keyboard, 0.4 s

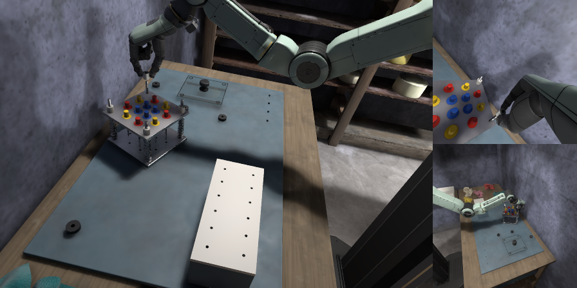R -157 418 774, -6 100 -1, -99 -6 -8, 3, tips 20 40 149, 21 71 151, 8 53 78, -13 50 69. Base. Camera 1493, 8 66 75, 99 -12 0

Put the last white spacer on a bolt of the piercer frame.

> d1 f6 s1 x3
